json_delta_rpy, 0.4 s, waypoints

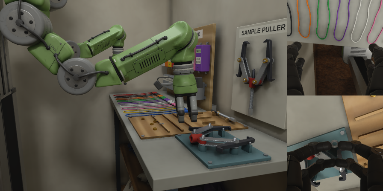R 478 -253 55, 9 -3 -100, 38 93 1, 10, tips 18 -13 131, 18 13 131, -18 6 130, -18 -6 129. L 393 355 119, 0 0 -100, 0 -100 0, 126, tips 18 74 147, 18 -74 147, -18 -74 147, -18 74 147. Base. Camera 153 -828 259, 30 94 -18, 95 -31 -1

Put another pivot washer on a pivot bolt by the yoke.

{"right": {"position": {"x": 10.7, "y": -98.2, "z": 1.0}, "rotation": {"roll": -0.6, "pitch": -0.3, "yaw": -19.7}, "grip": 0.00, "thumb": {"thumb_x": 0.0, "thumb_y": 4.4, "thumb_z": -2.3}, "index": {"index_x": 0.0, "index_y": -8.1, "index_z": -4.0}, "middle": {"middle_x": 0.0, "middle_y": -3.5, "middle_z": -2.0}, "ring": {"ring_x": 0.0, "ring_y": 3.9, "ring_z": -2.0}}, "left": {"position": {"x": 0.5, "y": -0.1, "z": -0.3}, "rotation": {"roll": 0.1, "pitch": 0.0, "yaw": 0.0}}, "base": {"forward": 0.1, "left": 0.1, "turn_left": 0.0}}
